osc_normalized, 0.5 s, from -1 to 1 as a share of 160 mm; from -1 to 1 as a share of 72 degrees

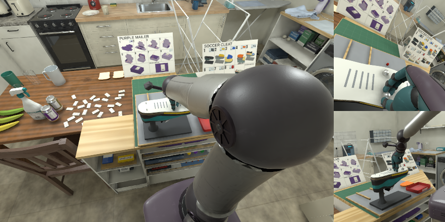R 464 -58 229, -1 1 -100, 83 -55 -1, 10, tips 17 33 124, 24 57 125, 6 59 125, -10 41 57, -22 42 52. Base. Camera 15 129 754, 62 -20 -76, -31 -95 0

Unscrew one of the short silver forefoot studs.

[-0.006, -0.002, -0.004, 0.003, -0.006, 0.298, 1.00, -0.006, 0.001, 0.000, 0.000, 0.000, 0.000, -0.002, -0.008, -0.002, -0.002, 0.007, -0.004, -0.002, 0.002, -0.007, 0.000, 0.000, 0.000]
